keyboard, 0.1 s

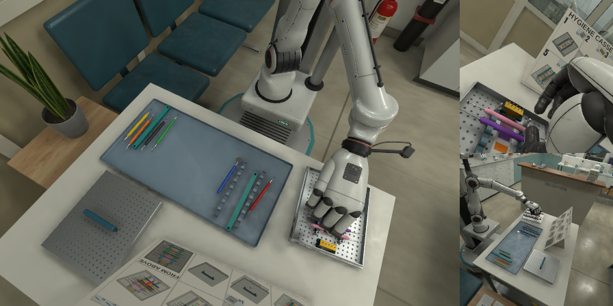R 278 622 131, -14 93 -33, -39 -36 -85, 11, tips 25 41 158, 25 86 157, 9 62 105, -14 57 94, -30 55 84. Base. Camera 682, 4 88 47, 100 -4 0

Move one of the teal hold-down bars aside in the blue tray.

> a22 r5 w14 k3 e4 j2 x6
